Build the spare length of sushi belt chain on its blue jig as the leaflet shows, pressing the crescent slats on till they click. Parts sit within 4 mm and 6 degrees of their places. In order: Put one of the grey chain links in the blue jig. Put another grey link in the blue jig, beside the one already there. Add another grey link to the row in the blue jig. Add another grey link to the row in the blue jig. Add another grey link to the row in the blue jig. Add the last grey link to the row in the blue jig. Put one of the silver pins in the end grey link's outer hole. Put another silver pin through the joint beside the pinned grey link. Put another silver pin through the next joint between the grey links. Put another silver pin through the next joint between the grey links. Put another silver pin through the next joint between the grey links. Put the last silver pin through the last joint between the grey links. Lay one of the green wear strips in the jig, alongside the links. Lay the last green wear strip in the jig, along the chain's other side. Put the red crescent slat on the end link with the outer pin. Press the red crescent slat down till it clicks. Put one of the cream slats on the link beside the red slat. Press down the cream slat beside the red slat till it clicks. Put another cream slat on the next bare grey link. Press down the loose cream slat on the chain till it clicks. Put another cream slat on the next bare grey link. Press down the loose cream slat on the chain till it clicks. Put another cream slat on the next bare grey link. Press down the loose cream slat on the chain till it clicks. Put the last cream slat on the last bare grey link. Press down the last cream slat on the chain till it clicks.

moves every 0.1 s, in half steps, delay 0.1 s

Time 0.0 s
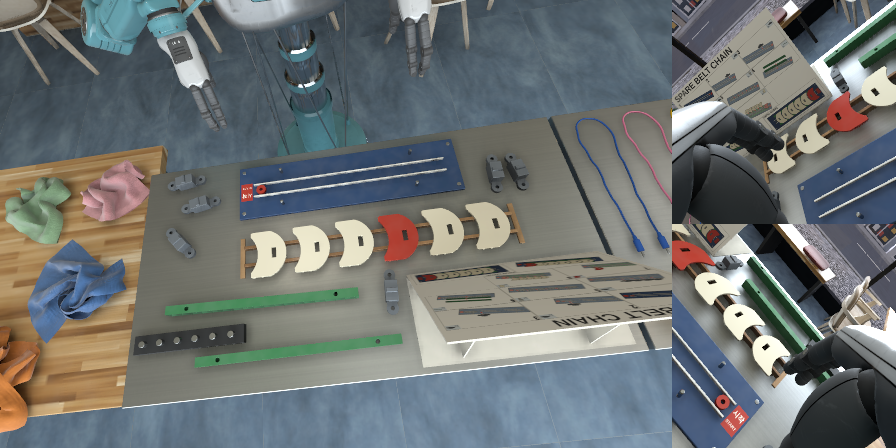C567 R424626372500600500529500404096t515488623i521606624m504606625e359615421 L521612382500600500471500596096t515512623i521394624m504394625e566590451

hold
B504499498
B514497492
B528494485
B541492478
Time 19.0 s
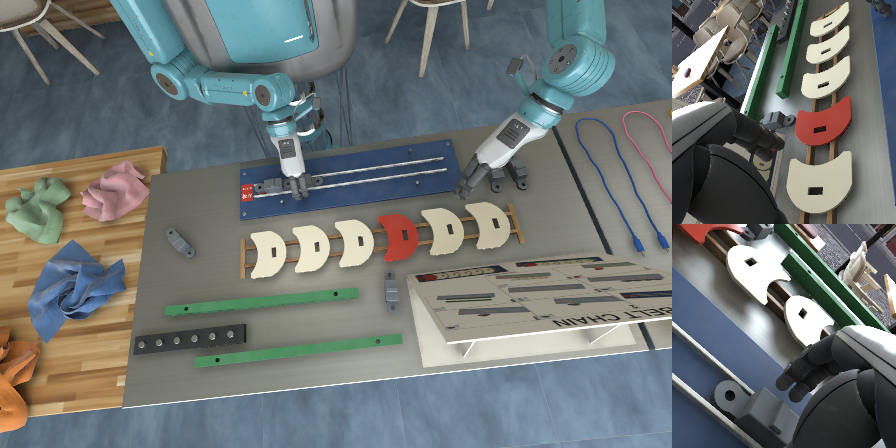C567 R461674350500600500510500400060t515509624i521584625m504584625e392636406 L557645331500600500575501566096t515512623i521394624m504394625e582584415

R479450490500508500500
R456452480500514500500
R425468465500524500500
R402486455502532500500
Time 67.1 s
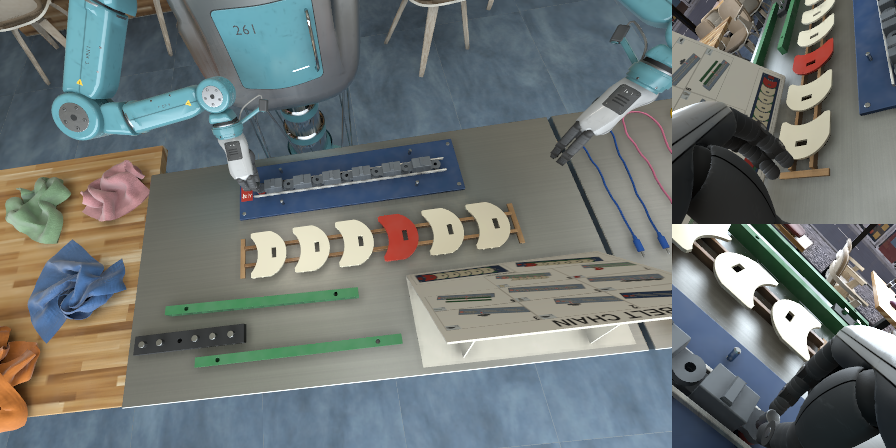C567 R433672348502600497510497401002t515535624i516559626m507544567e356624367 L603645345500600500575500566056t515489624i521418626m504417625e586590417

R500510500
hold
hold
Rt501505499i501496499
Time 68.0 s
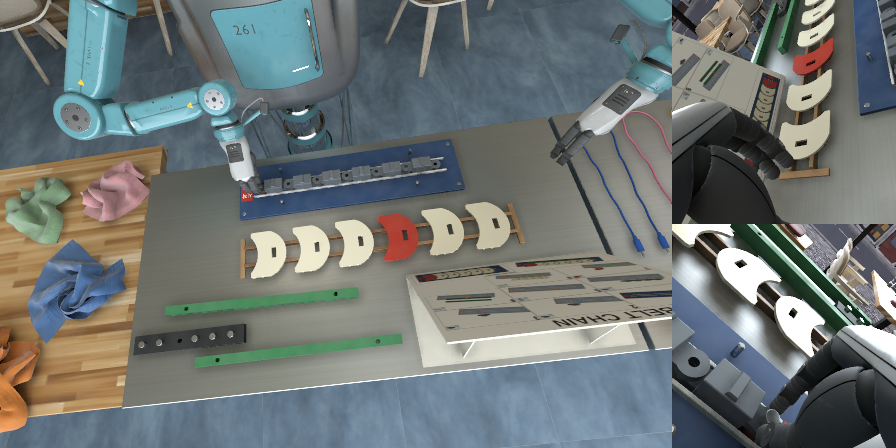C567 R433674348502600497509497401004t515533625i516561626m507544567e356625368 L603645345500600500575500566056t515489624i521418626m504417625e586590417

Rt500494500i499506500m500500501
Rt500491500i499509500m500499503
Rm500500505
Rm500500505
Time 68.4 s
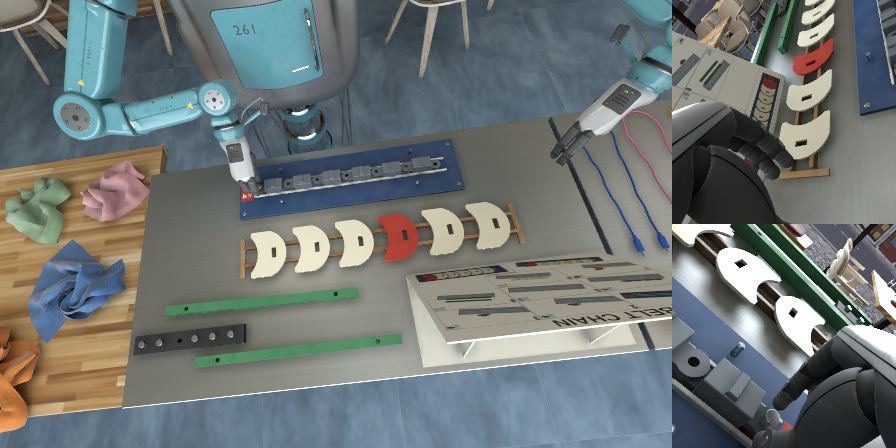C567 R433674348502600497509497401016t515525625i515569626m507543570e356625368 L603645345500600500575500566056t515489624i521418626m504417625e586590417

Rm500500504
hold
hold
Rm500500501
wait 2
R500496500
R500478500
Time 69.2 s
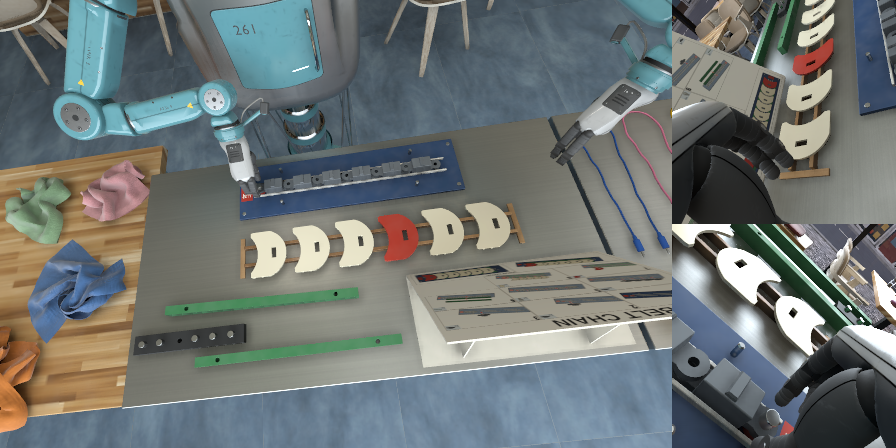C567 R433674348502600497509497401019t515523625i515571626m507543574e356625368 L603645345500600500575500566056t515489624i521418626m504417625e586590417

R499458492
R489454463504500502500e492464477
R479460430508500505500e485450472
R469476401e476450482 L500500500
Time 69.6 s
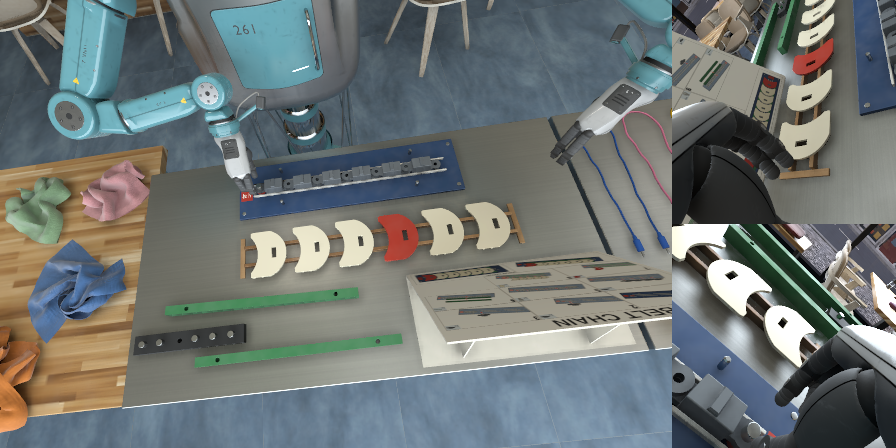C567 R431666343501600498510498400019t515523625i515571626m507543574e354618364 L603645345500600500575500566056t515489624i521418626m504417625e586590417

R463490384502500502500e475458490
R460496376e478464494
R460498374e489468491
R462500374e499474486
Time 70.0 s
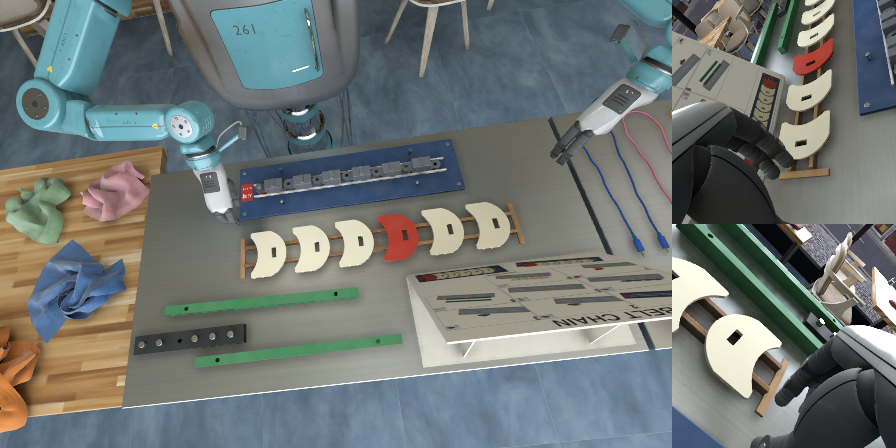C567 R424664319500600501510501400019t515523625i515571626m507543574e350610362 L603645345500600500575500566056t515489624i521418626m504417625e586589417

R460500374e508480483
R460500374e518484480
R460500374e527484474
R462500376e539486470
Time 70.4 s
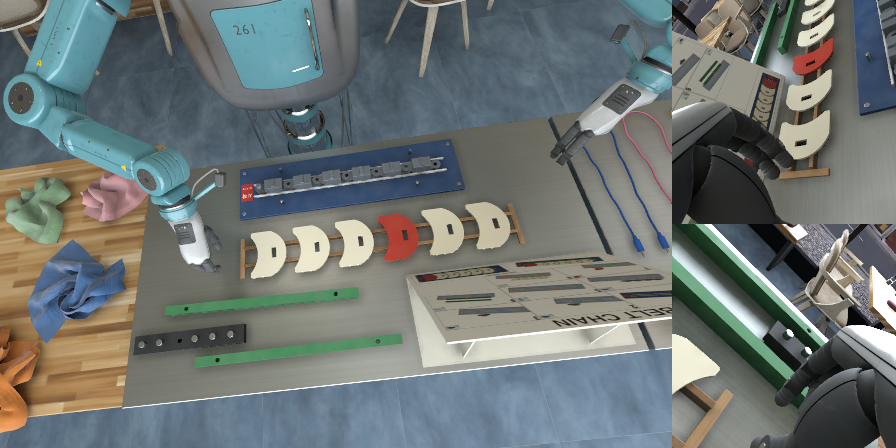C567 R415664292500600501510501400019t515523625i515571626m507543574e354606357 L603645345500600500575500566056t515489624i521418626m504417625e586590417

R462502376e552490465
R465506382e562492464
R466512392e576494463
R474526417
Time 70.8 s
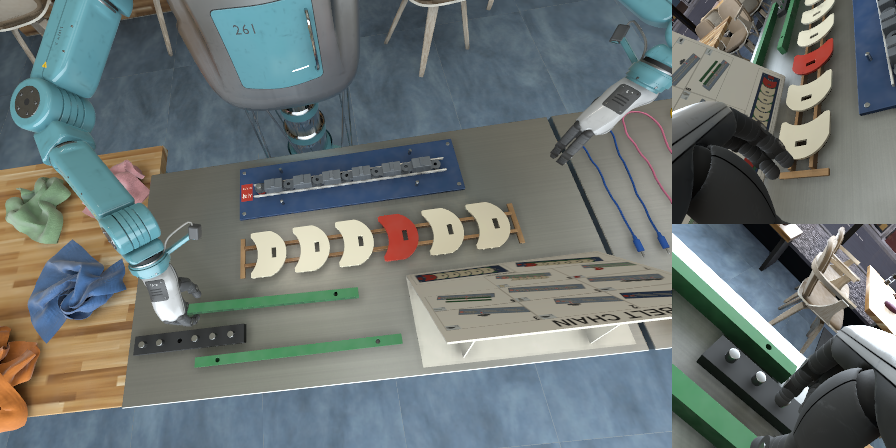C567 R408664270500600501510501400019t515523625i515571626m507543574e362604351 L603645345500600500575500566056t515489624i521418626m504417625e586590417

R483540446
R493538473
hold
hold
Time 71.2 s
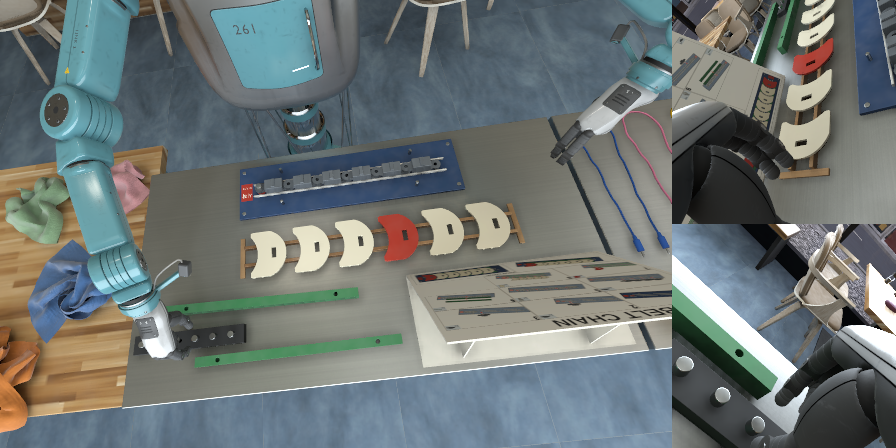C567 R404670257500600501510500400019t515523625i515571626m507543574e377605347 L603645345500600500575500566056t515489624i521418626m504417625e586590417

hold
hold
hold
R502502500
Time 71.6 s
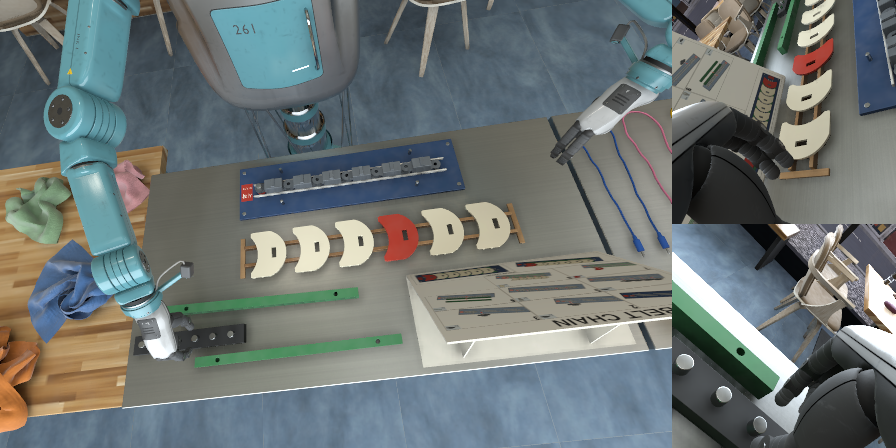C567 R404671257500600500510500400019t515523625i515571626m507543574e377605347 L603645345500600500575500566056t515489624i521418626m504417625e586590417

hold
R502502502
hold
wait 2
R500504498t500502499i500497499
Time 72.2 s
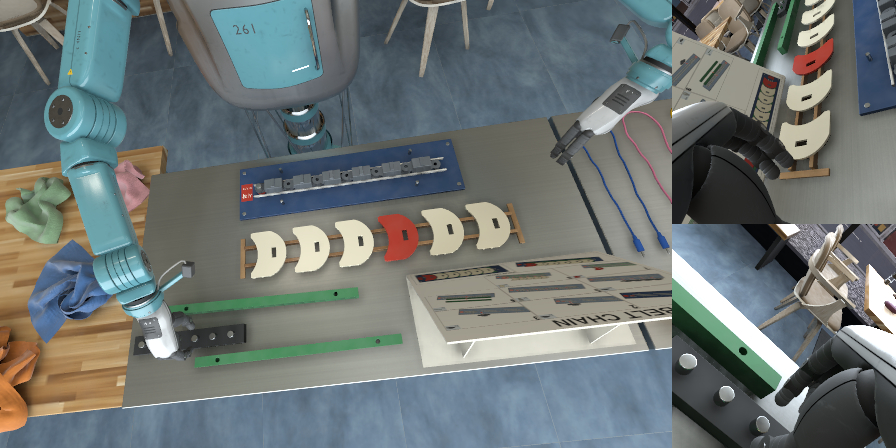C567 R405671257500600500510500400019t515523625i515571626m507543574e377605347 L603645345500600500575500566056t515489624i521418626m504417625e586590417

R498510498t501508498i502490498m500500499
R500514500t500503500i500496500m499500500
R500516500t501506499i501494499
R500514500t501516496i502485495m500500498
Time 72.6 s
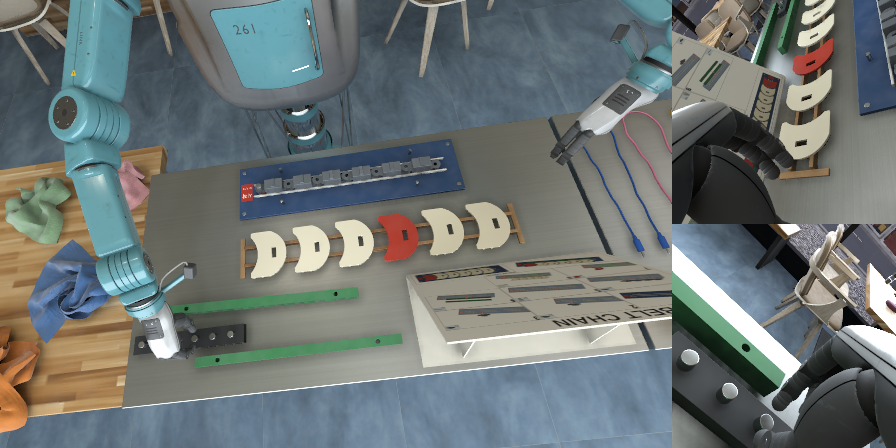C567 R404674257500600500510500400010t515528624i516564625m506543574e379607347 L603645345500600500575500566056t515489624i521418626m504417625e586590417

R500510500t500501500i500498500m500501501
R500506500t499495502i499507502
Rt499492502i498509502
Ri499505501
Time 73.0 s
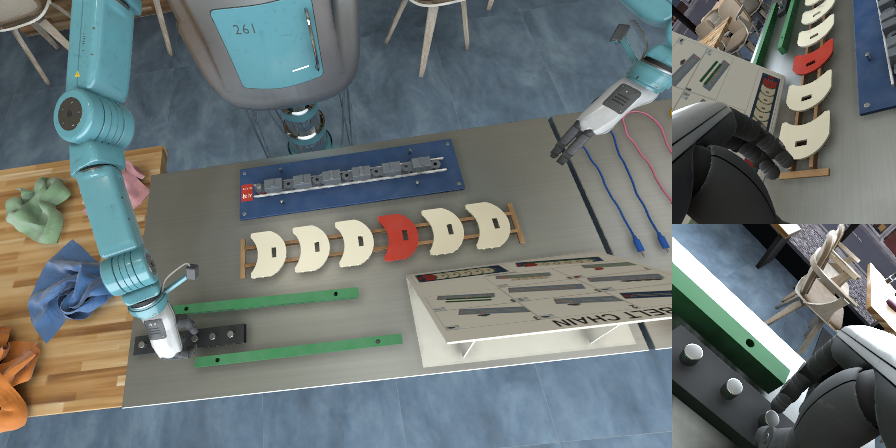C567 R404675257500600500510500400011t515529624i515565625m506544574e380607347 L603645345500600500575500566056t515489624i521418626m504417625e586590417

Rt500499500i500501500
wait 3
R500498500
hold
hold
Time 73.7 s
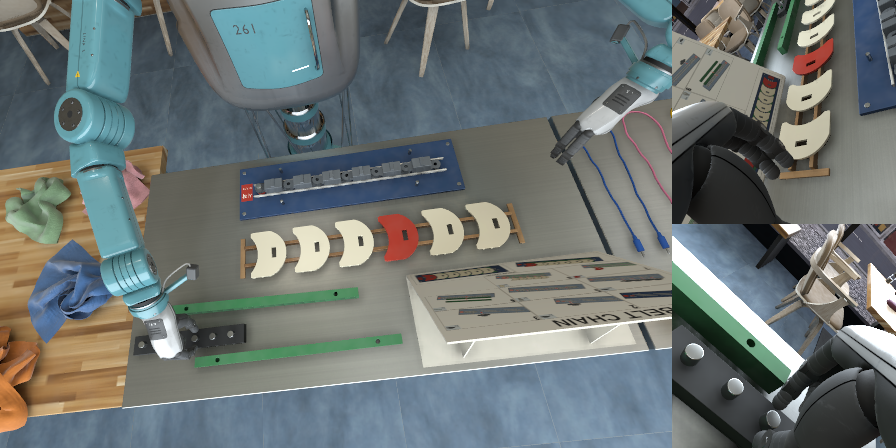C567 R404675257500600500510500400012t515528624i516566625m506544575e380607347 L603645345500600500575500566056t515489624i521418626m504417625e586590417

hold
Rt500505500i500495500
hold
Rt500505500i500495500
Rt500505500i500495500
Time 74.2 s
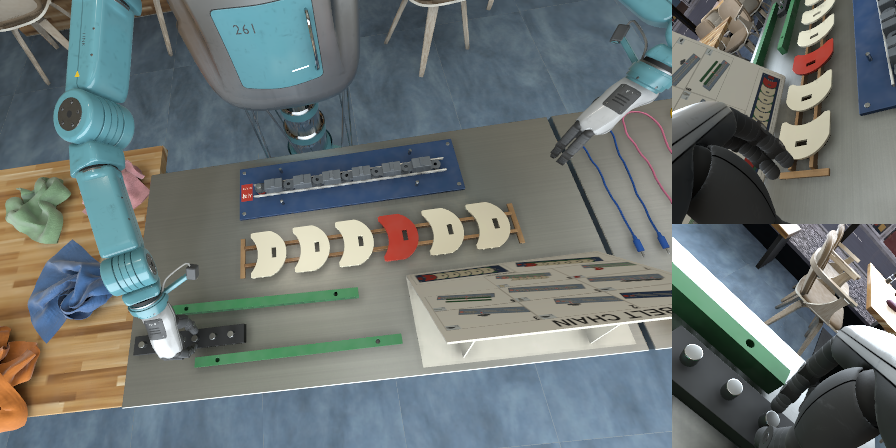C567 R404675257500600500510500400005t515532624i516561625m506544575e380607347 L603645345500600500575500566056t515489624i521418626m504417625e586590417

Rt500504500i500495500
Rt500500499i500499500
Rt501504498i501495498m500499498
Rt501505498m500500497
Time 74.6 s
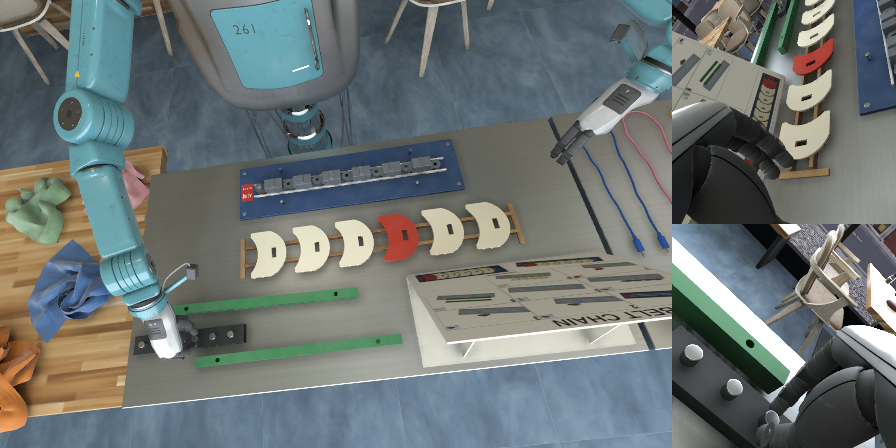C567 R404675257500600500510500400003t515533624i516559626m506544574e380607347 L603645345500600500575500566056t515489624i521418626m504417625e586590417

R500492500t501506499m500500497
R500478500t500506499m500500497
R500464502i501495499m500500497
R501454506t500505499m500500497
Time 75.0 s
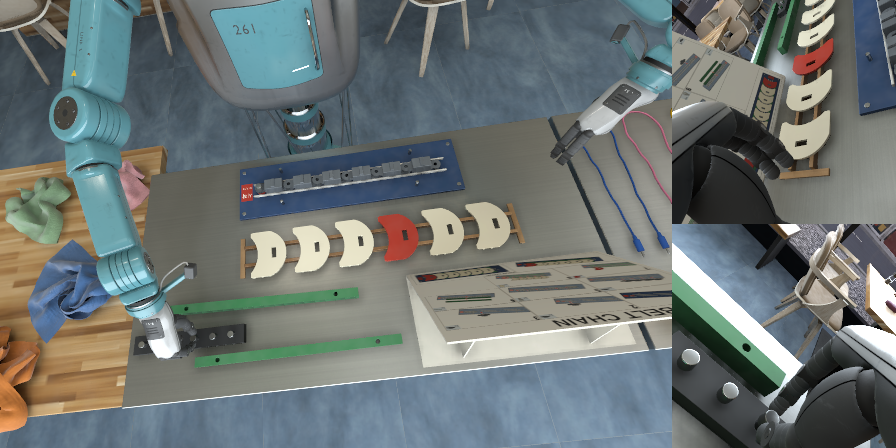C567 R404671257500600500510500400002t515534624i516559625m506544570e377606347 L603645345500600500575500566056t515489624i521418626m504417625e586590417

R514454525
R531460557m500500497
R544472585e429494523
R551486601e441500525
